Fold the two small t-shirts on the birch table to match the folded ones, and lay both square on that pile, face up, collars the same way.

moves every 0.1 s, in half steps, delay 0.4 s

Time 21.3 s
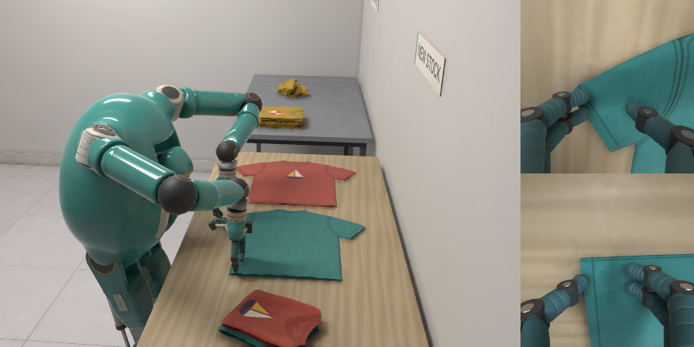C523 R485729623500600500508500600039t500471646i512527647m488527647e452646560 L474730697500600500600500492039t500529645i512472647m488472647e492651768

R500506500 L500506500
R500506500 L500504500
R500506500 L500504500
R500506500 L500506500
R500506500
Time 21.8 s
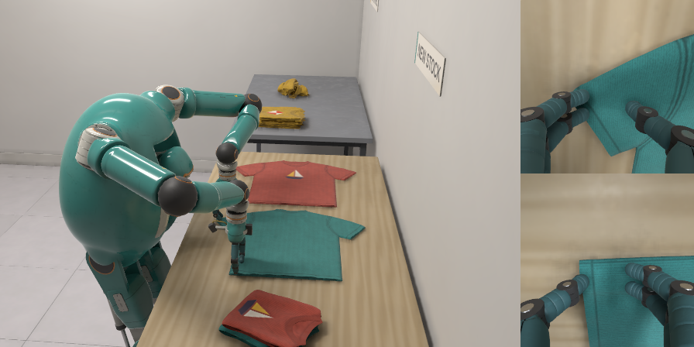C523 R485731623500600500508500600039t500471646i512527647m488527647e452647560 L474731697500600500600500492039t500529645i512472647m488472647e492652768

hold
hold
Rm500501500
Ri500501500 L500502500
hold
R500504500 L502504500
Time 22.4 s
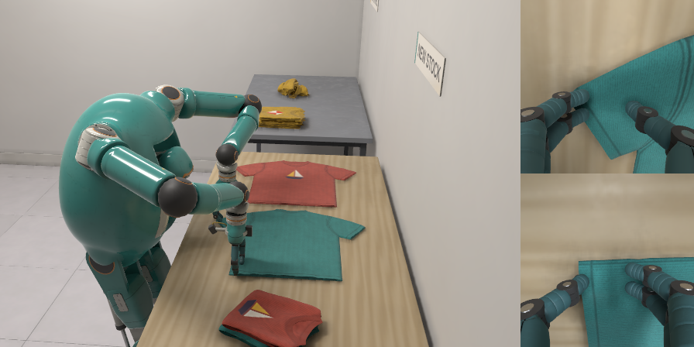C523 R485732623500600500508500600039t500471646i512527647m488528647e452648560 L474732697500600500600500492039t500529645i512472647m488472647e492653768

Rt500499499 L502506500
L500506500
R500506500 L500506500
hold
hold
Rt500500501i500502500m500502501
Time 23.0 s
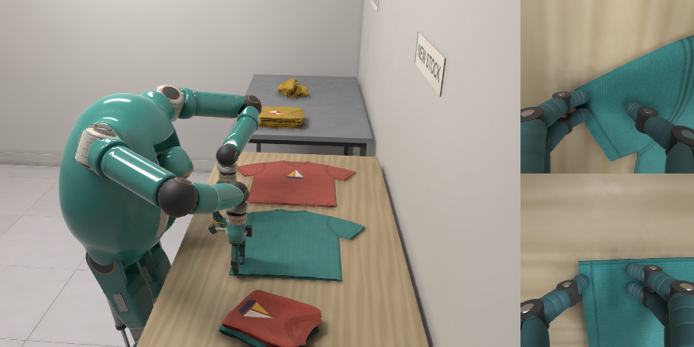C523 R485732623500600500508500600040t500471645i512528647m488528646e452648560 L474733697500600500600500492039t500529645i512472647m488472646e491653768

Rt500503501i500496501m500496501 Lt500495500i500505500m500504500
hold
Rt500504500i500495500m500495500 L502504500
Rt500505500i500494500m500494500 Lt500495500i500505500m500504500
Rt500505500i500494500m500494500 Lt500495500i500505500
Rt500505500i500494500m500495500 Lt500495500m500504501
Rt500505500i500494500m500494500 Lt500495500i500505500
R500504498t500505500i500494500m500494500 Lt500495500i500505500m500504500
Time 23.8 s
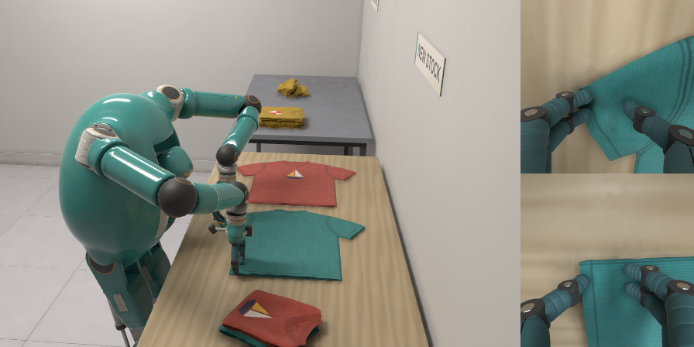C523 R485732623501600500508500600035t500473645i512525647m488525647e452648560 L474733697500600500600500492033t500526645i512476646m488475646e491653768

Rt500505500i500494500m500494500 Lt500495500i500505500m500505500
R500506498t500505500i500494499m500494499 Lt500495500i500505500
Rt500505500i500493499m500494499 Lt500495500i500505500m500504500
Rt500505500m500494500 Lt500495500i500505500m500504500
Rt500505500i500494500m500495500 Lt500494500i500505500m500504500
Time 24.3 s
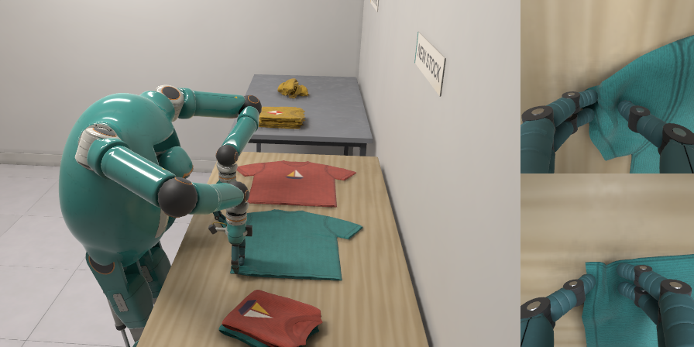C523 R485732623501600500508500600021t500480645i512517647m488518647e452648560 L474733697500600500600500492021t500519646i512483647m488479646e491653768

Rt500505500i500495500m500494500 Lt500494500i500505500m500504501
Rt500505500i500494500m500494500 Lt500494500i500505500m500504501
Rt500505500i500493499m500493499 L499506502t500494499i500505500m500505500
R500506498t500505500i500493499m500493499 Lt500494500i500506500m500506500
R500506498t500506500i500493499m500493499 Li500506500m500505500
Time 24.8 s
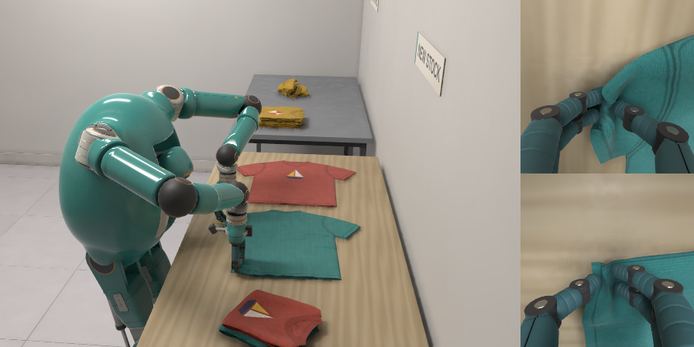C523 R485732623501600500508500600009t500485646i512511647m488513647e452648560 L474733697500600500600500492010t500514646i512489647m488485646e491653768

Rt500501499i500493499m500493499 Lt500499499i500507499m500505500
Rt500507497i500493497m500493497 L499506502i500502499m500506500
R500506498t500517492i500486493m500486493 Lm500506499
Rt500525488i500481490m500481491 L500504502m500507499
Rt500525486i500479489m500480490 Lt500494498i500505498m500504498
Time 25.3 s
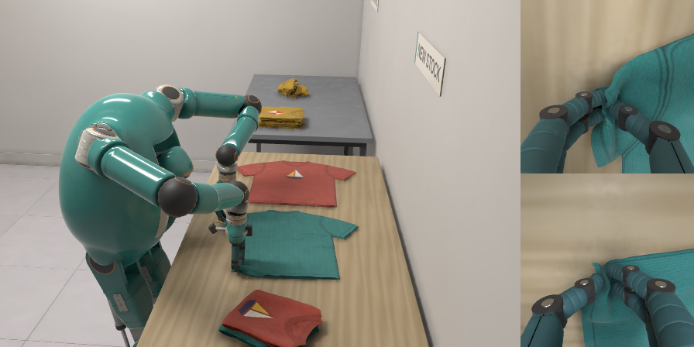C523 R485732623501600500508500600001t500489647i512507648m488509648e453648561 L474733697500600500600500492000t500509647i512494648m488491647e491653768

Lt500486494i500512495m500510495
L502506501t500478489i500517492m500515492
Lt500477487i500519490m500517491
R500506498
hold
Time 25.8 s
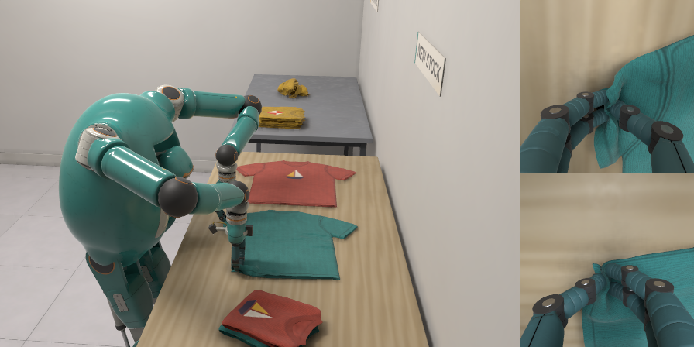C523 R485732623501600500508500600000t500490646i512506648m488507647e453648561 L474733697500600500600500492000t500510646i512495647m488495647e492653768

R499508496 L499506502
hold
R500506498
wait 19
R499502496499500502500 L500498502500500502500
R500496498499500504500 L500490502501500504500
R501492498500500506500 L502482501500498506500
R502486500500500506500 L504476501500498506500
R504482499500500506500 L506474500500500506500
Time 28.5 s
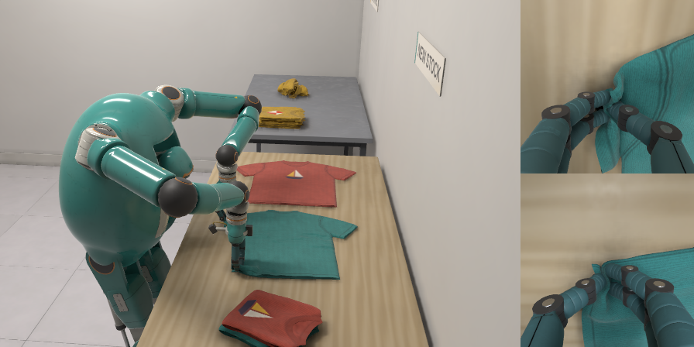C523 R485732623500600500508500600000t500490646i512506648m488507647e453648561 L474733697500600500600500492000t500509646i512496647m488496646e491654768

R506482499500500506500 L510470500500500508500
R510480500500500508500 L515468501500500510500
R512478499500500508500 L519466501500500510500
R516478500500500508500 L525464500501500512500
R518478500500500510500 L531464501501500512500
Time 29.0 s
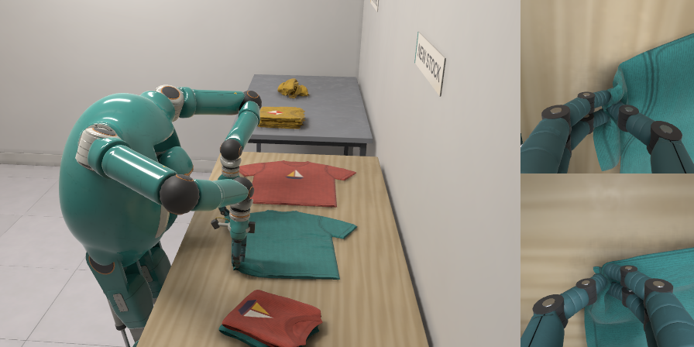C523 R485728623495600500508500600000t500491646i512505647m488506647e453646561 L475727697495600499600505492000t500509646i512496647m488496646e491650769

R522478499500500510500 L537466501501500512500
R527478500499500511500 L543466500501500512500
R529480501499500513500 L549470500499500515500
R533484500501500512500 L556474501499500515500
R535488500501500512500 L560480502501500514500
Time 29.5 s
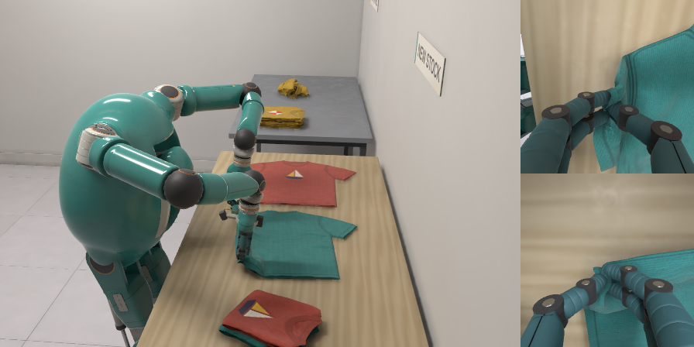C523 R489722623487599500507501600000t500491646i512505647m488506647e456644564 L482717697485599500599515492000t500509646i512496647m488496646e491642771

R536490497499500513500 L560486500501500514500
R536496497499500513500 L560494500499500513500
R537500499499500511500 L562502501499500513500
R535504500499500511500 L560510502501500514500
R533508500500500510500 L556516501501500512500
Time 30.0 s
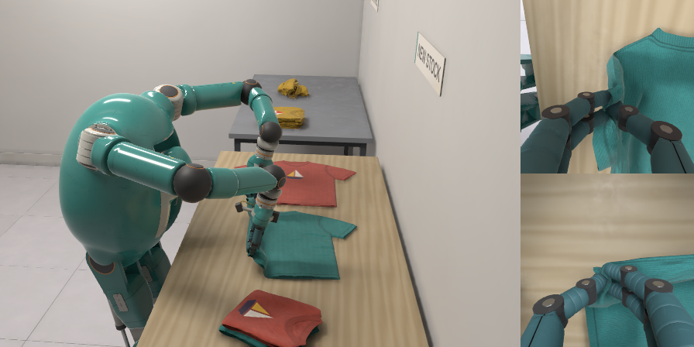C523 R499717623474597500507502600000t500491646i512505647m488506647e462643572 L498709697470596500595530492000t500509645i512496647m488496646e493639768

R531514499500500510500 L551522500501500512500
R529516499499500511500 L546526501501500512500
R525520500499500511500 L539530501501500512500
R520520499500500508500 L535532502500498510500
R514522499500500508500 L527534502500500510500
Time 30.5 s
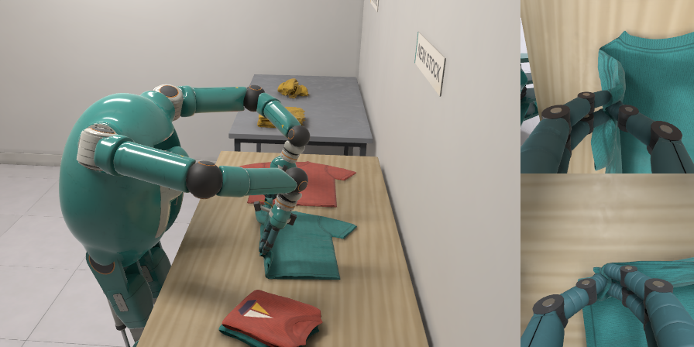C523 R508718623464593501507502600000t500491646i512505647m488506647e467646584 L513712697458591500591541492000t500509645i512496647m488496646e497644759

R512520499500500508500 L521534501500500508500
R510520500498500509500 L516532500500500508500
R506520499498500507500 L513530501502500508500
R504520499500500506500 L508528500501500506500
R503516497 L506526500499500504500
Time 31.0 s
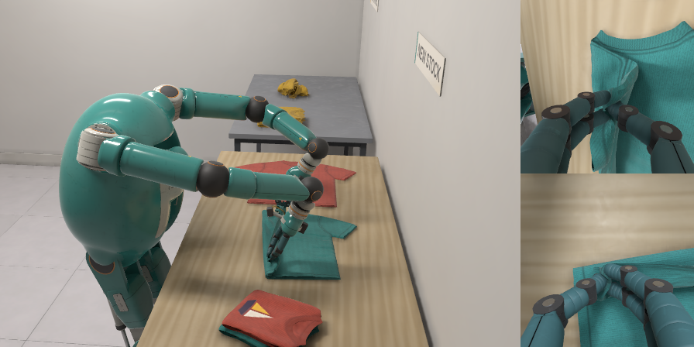C523 R513723623456590501507503600000t500491646i512505647m488506647e470651595 L521719697449586500586550492000t500509645i512496647m488496646e499650750

R502514500499500504500e500516549 L504522501499500504500
R500510500e499516556 L502516501501500504500
L500510500
R500500500500500500500
hold
